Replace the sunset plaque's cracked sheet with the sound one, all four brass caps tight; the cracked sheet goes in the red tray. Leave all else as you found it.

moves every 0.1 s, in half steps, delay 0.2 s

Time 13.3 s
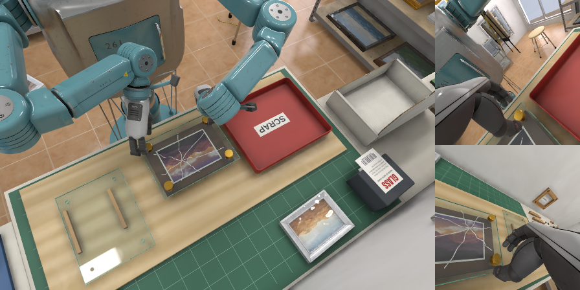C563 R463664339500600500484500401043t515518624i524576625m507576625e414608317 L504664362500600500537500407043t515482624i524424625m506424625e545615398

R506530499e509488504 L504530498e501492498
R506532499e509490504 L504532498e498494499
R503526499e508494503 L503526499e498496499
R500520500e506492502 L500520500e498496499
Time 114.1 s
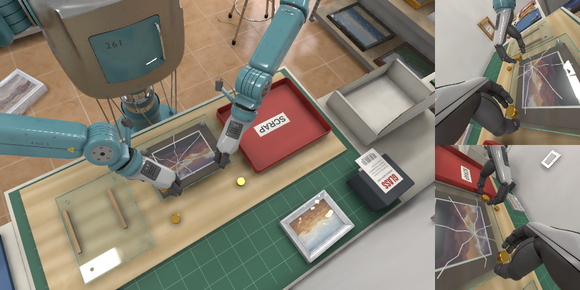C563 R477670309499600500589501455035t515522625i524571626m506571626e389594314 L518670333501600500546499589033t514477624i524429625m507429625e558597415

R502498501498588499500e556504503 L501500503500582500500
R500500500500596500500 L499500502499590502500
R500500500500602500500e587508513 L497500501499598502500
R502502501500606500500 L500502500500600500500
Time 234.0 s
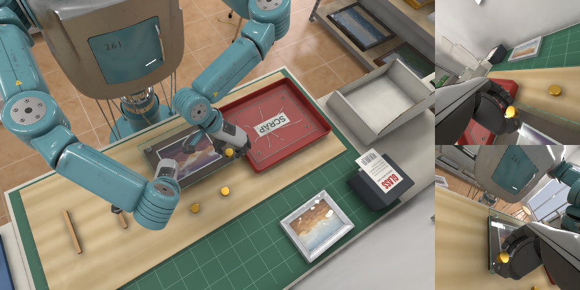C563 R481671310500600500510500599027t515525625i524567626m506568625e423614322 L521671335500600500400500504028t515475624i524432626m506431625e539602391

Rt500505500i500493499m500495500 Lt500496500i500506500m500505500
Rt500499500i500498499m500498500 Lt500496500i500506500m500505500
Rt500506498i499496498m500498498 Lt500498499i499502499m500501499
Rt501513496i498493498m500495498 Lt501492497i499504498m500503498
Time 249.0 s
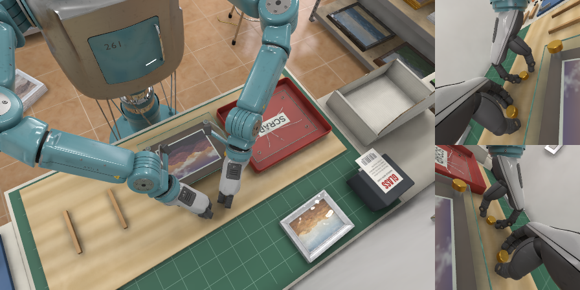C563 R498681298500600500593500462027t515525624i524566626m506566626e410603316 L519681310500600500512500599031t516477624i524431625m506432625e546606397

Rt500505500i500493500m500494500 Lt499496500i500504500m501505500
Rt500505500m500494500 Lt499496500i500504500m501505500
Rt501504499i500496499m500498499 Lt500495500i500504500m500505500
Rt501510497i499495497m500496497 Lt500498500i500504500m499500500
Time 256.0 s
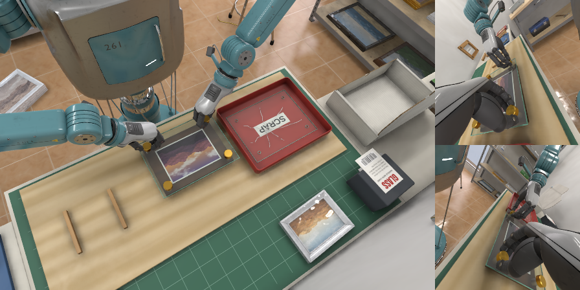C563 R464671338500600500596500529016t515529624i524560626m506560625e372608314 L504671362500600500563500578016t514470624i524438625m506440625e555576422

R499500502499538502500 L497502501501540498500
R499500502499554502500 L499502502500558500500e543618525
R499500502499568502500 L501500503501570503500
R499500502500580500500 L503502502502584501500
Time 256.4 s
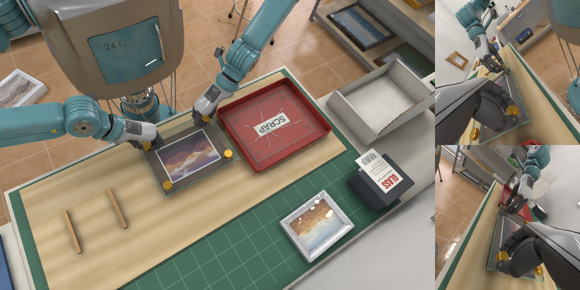C563 R463671338499600500600501505016t515529624i524561626m506560625e372610314 L504671362501600500580499560016t515470624i524439625m506440625e561590426

R499500502498592499500 L503502502500598500500
R499500502497600501500 L503502502500606500500e470530428
R501500503499606502500 L503502502500610500500
R501500503500608500500e614530507 L502502501500610500500t502485495i498510496m500508496e450510415
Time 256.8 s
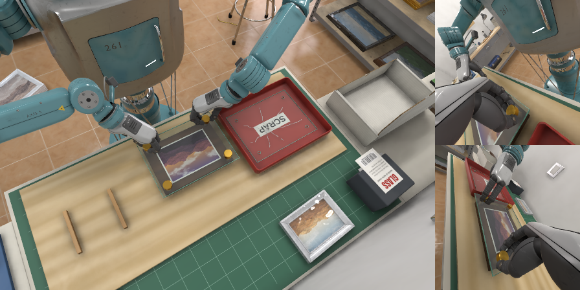C563 R463671338500600500585500448016t515529624i524561626m506560625e381617313 L504671362500600500600500502016t515469624i524438625m506440625e559603417

R502502501499608502500e621502512 L503502499500610500500
R502502501499610502500e623468515 L503502499499610497500
R502502501498606503500e611450520 L503502499498606499500e443492434
R502502501498572503500e573464516 L503502499500570500500
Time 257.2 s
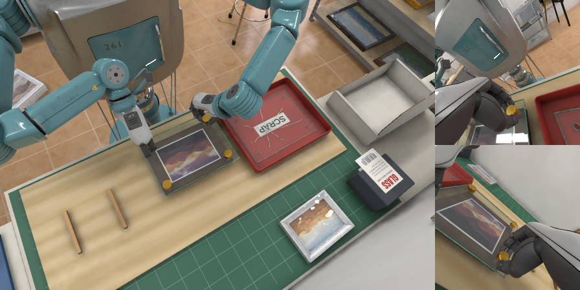C563 R463671339501600501525501403016t515529624i524560626m506560625e405618315 L504671362499600500571501430016t515469624i523438625m506440625e549604400

L504502498501528498500
hold
L504502498498500499500
Rt505518494
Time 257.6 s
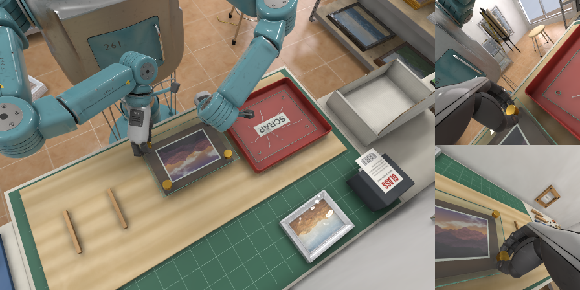C563 R463671339501600500483500401016t514529624i524560626m506560625e414613317 L504671362500600501537501407016t515469624i523438625m506440625e543603394

hold
R502500501t503510497i499494498m500496498 L504500498t501492498i499506499m500504499
R502498501502496501500t500501500i500499500m500499500e502488501 L503496499498494499500t500499500i500501500m500501500
R501496503502482501500t500499500i500501500m500501500e495476497 L503494499498480499500t500501500i500499500m500499500
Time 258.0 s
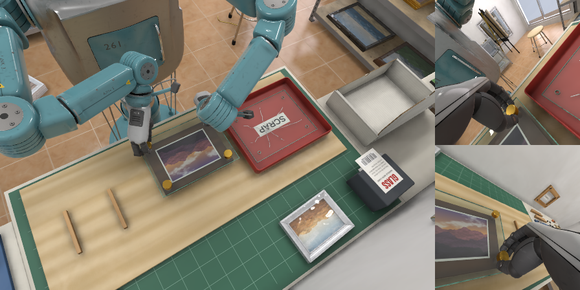C563 R463671339500600500484500401016t515529624i524561626m506560625e414613317 L504671362500600500536500407016t515469624i523438625m506440625e543603395

R501496503500458500500t500499500i500501500m500502500 L503496499500456500500t500502500i500499500m500499500e523492524
R500498500500432500500t500498500i500502500m500502500 L502496501500430500500i500498499m500498499
R500498500500410500500t500497500i500502500m500502500 L502498501500408500500t500502499i500498499m500498499
R498498499499398502500t500492500i499509499m500510499e405466481 L500500500500396500500t500507500i500493500m500491499e556496572
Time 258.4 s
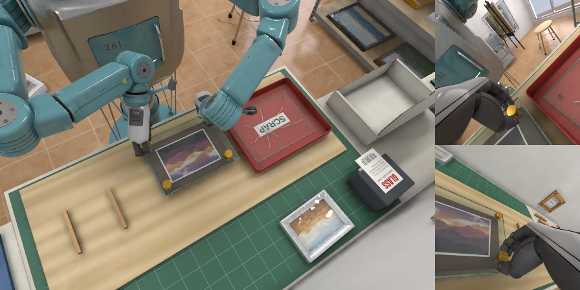C563 R463670339501600500504500400021t515527624i524563626m506562626e409608315 L505671362500600500555500416021t515472624i523435625m507437626e548602399

R498498499500394500500t500494500m500510499 L500500500500392500500t500507500i500494501
R498498499502396501500t500497500m500507499e391470496 L499498502499392502500t500504500m500494500e548482584
R500500500502398501500t500501500i500502500m500502500 L499498502499394502500t500501500
R501500498500404500500e425470509 L499498502500398500500e528466568
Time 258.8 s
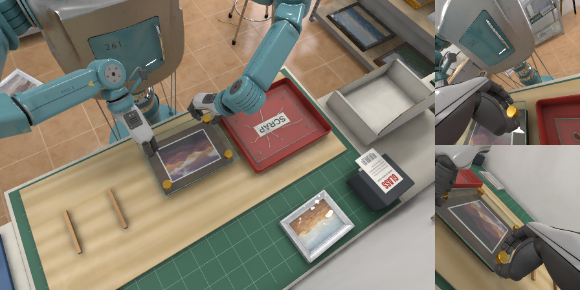C563 R463670339500600500570500428035t515521624i524571625m506571625e388602312 L505671362501600500597499476034t515478624i523429625m507429625e558601415

R501500498501410498500 L499500502500406500500
R501498498503420499500m500499500 L498500499498416499500e502440530
R501498498503440499500 L498500499499436502500
R502498497501456498500 L498498499499456502500e482438495
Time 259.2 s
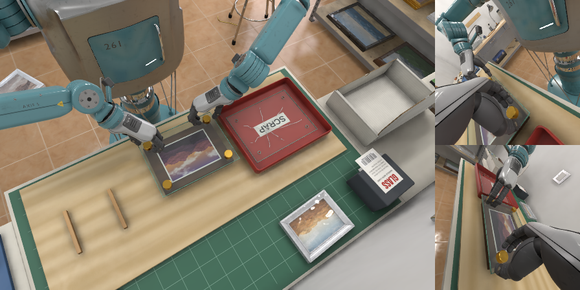C563 R463670339499600500599501488035t515522624i524572625m506572625e377594314 L505671363501600500589499545035t515478624i523429626m507428625e562591426

R501500498500464500500 L501498498499464502500
R500500500500466500500 L501498498500466500500e471444482
R500500500500466500500 L499500502502466501500e491482496
R501502498498460499500e499526494 L496502502502460501500e524538522
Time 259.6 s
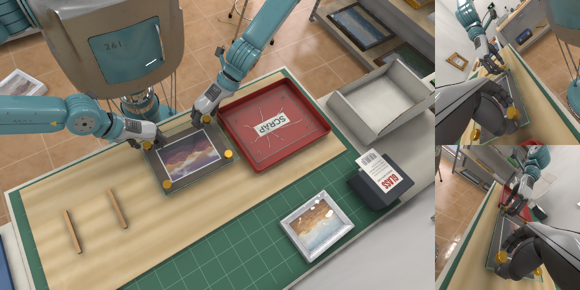C563 R463670339500600500598500521034t515522624i524572625m506571625e380587315 L505670362501600499570500572035t515478624i523429626m507428625e557579424

R502502501500450500500e487570487 L498502499500450500500e542584534
R499502502500440500500e490554489 L502500497498442499500e534592529
R498500499500430500500e515564491 L504498498498432499500
R500500500500414500500 L503498499500418500500
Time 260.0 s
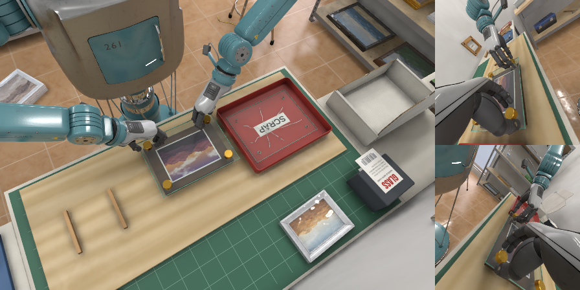C563 R463670339500600500587500550034t515522624i524572625m506571625e379596314 L504671363500600501544499590035t515478624i523429626m507428625e563592429

R498504499502400501500 L501500498500404500500
R499500497500394500500e584524499 L501500498498398499500e472526418
R500500500500392500500 L500500500498396499500
R502500501498390499500e599504512 L499500502498394499500e441512395
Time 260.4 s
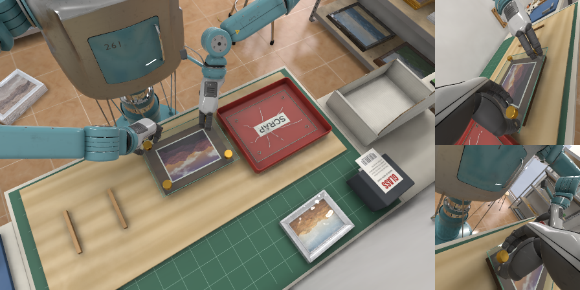C563 R463670339500600500540500592034t515522624i524571625m506571625e391606312 L504670362500600501485499599035t515478624i523429626m507428625e561600420

R500502500498390499500 L500502500501392498500e432514399
R501502498497390501500e595488523 L500502500501390498500e427492407
R500502500499410502500 L499504502501410498500e434474429
R500500500499452502500 L499500502501452498500
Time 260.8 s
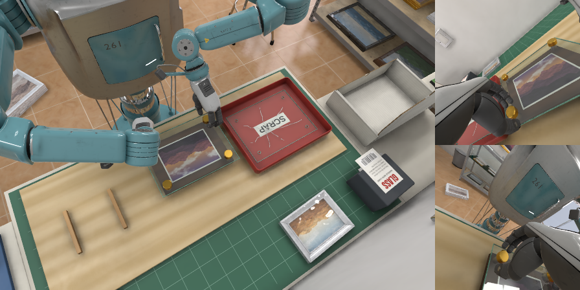C563 R463670339501600501463500593034t515522624i524572625m506571625e410607316 L504670362499600500420500561035t515478624i523429626m507428625e548602400

hold
hold
L501502498501500498500
hold
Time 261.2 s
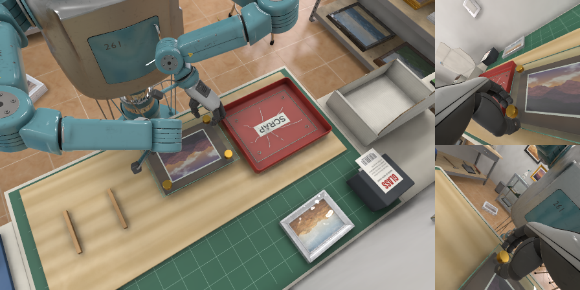C563 R463670339500600501436499577034t515522624i524571625m506571625e415606318 L504670363500600500406500533035t515478624i523429626m507428625e544599395

L500500500
Rt500502500i500498500m500498500 Lt500498501i500503500m500501501
Rt500505500i500495500m500496500 Lt500495501i500506500m500504501
Ri500495500m500496500 Lt500495500m500505500
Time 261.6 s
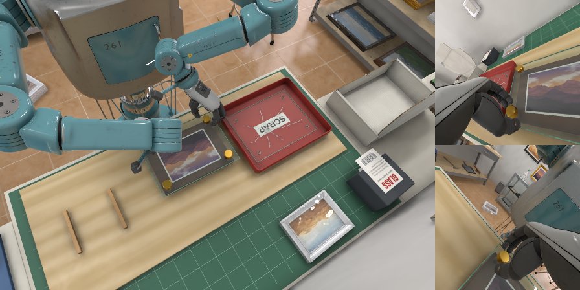C563 R463671339500600500436500577034t515522624i524571625m506571625e415606317 L504671363501600500406500533034t515478624i523429626m507428625e543599395

Rt500505500i500495500m500496500 Lt500494500i500506500m500506500
Rt500504500i500495500m500496500 Lt500494500i500506500m500506500
Rt500504500i500495500m500496500 Lt500495500i500501500m500505500
Rt500504500i500494500m500495500 Lt500495499m500500499
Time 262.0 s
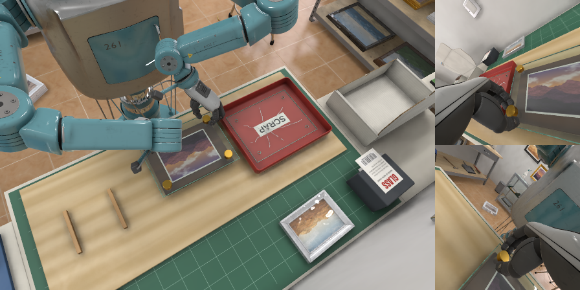C563 R463671339500600500437500577022t515528624i524565626m506566625e415606317 L504671362501600500406500533021t515471625i524436626m507434626e543599395

Rt500501500i500498500m500499500 Li500504499m500503499
Rt501508497i499496498m500497498 Lt501491497i499509498m500506498
Rt501514495i499493497m500494497 Lt501489496i499510497m499508497
R501500498500502500500t502517495i499492497m499493497 L500500500500502500500
R500500500498524499500t501515495 L500498500500524500500t501488496
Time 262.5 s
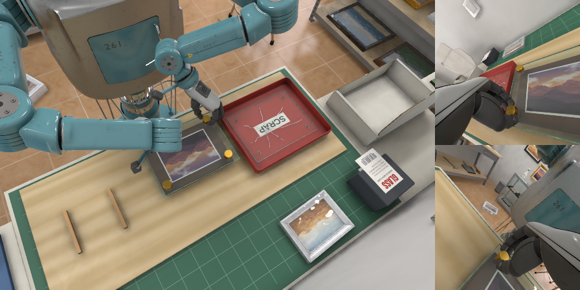C563 R463671339500600500437500577018t515531624i524563625m507564625e415606317 L504671362501600500406500533018t515469624i524437626m507436626e544599395

R498498499498550499500i498491498m499492497 L500498500499552502500t501486496i498509498m500507498e522478529
R498498499500578500500i498491497m500492497e438496481 L500498500499578502500
R498498499500598500500t502514496 L500498500502596501500
R500498500500608500500e405494481 L500498500502606501500t502484495i499509497e558476590
